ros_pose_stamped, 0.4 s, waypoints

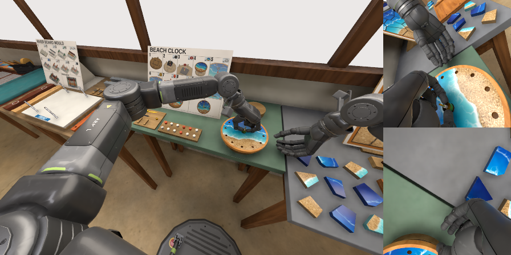R 538 -148 830, 6 83 -56, -4 -55 -83, 21, tips 15 29 124, 21 65 126, 4 65 126, -12 65 122, -27 67 109. L 539 -20 829, 0 1 -100, -12 99 1, 4, tips 17 -33 106, 18 -59 108, 7 -45 63, -10 -42 56, -22 -42 51. Base. Camera 161 31 1252, 59 29 -75, 37 -93 -7
right_pose: {position: {x: 0.5383, y: -0.1478, z: 0.8304}, orientation: {x: -0.881, y: 0.034, z: -0.018, w: 0.471}}
right_gripper: {position: 0.0214}
right_thumb: {thumb_x: 0.0147, thumb_y: 0.0287, thumb_z: 0.1240}
right_index: {index_x: 0.0214, index_y: 0.0649, index_z: 0.1256}
right_middle: {middle_x: 0.0039, middle_y: 0.0653, middle_z: 0.1256}
right_ring: {ring_x: -0.0123, ring_y: 0.0653, ring_z: 0.1215}
right_little: {little_x: -0.0271, little_y: 0.0668, little_z: 0.1090}
left_pose: {position: {x: 0.5389, y: -0.0197, z: 0.8291}, orientation: {x: -0.062, y: 0.998, z: 0.004, w: 0.000}}
left_gripper: {position: 0.0039}
left_thumb: {thumb_x: 0.0172, thumb_y: -0.0332, thumb_z: 0.1062}
left_index: {index_x: 0.0184, index_y: -0.0594, index_z: 0.1083}
left_middle: {middle_x: 0.0067, middle_y: -0.0448, middle_z: 0.0629}
left_ring: {ring_x: -0.0104, ring_y: -0.0424, ring_z: 0.0559}
left_little: {little_x: -0.0219, little_y: -0.0418, little_z: 0.0508}
base: {forward: 0.0000, left: 0.0000, turn_left: 0.000}

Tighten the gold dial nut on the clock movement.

right_pose: {position: {x: 0.5383, y: -0.1479, z: 0.8303}, orientation: {x: -0.881, y: 0.034, z: -0.018, w: 0.471}}
right_gripper: {position: 0.0215}
right_thumb: {thumb_x: 0.0147, thumb_y: 0.0291, thumb_z: 0.1236}
right_index: {index_x: 0.0213, index_y: 0.0649, index_z: 0.1256}
right_middle: {middle_x: 0.0038, middle_y: 0.0652, middle_z: 0.1256}
right_ring: {ring_x: -0.0123, ring_y: 0.0652, ring_z: 0.1215}
right_little: {little_x: -0.0272, little_y: 0.0669, little_z: 0.1090}
left_pose: {position: {x: 0.5373, y: -0.0214, z: 0.8282}, orientation: {x: 0.342, y: 0.940, z: 0.001, w: 0.000}}
left_gripper: {position: 0.0000}
left_thumb: {thumb_x: 0.0179, thumb_y: -0.0402, thumb_z: 0.1029}
left_index: {index_x: 0.0193, index_y: -0.0519, index_z: 0.1046}
left_ring: {ring_x: -0.0102, ring_y: -0.0423, ring_z: 0.0559}
left_little: {little_x: -0.0214, little_y: -0.0413, little_z: 0.0512}
base: {forward: 0.0001, left: 0.0000, turn_left: 0.000}
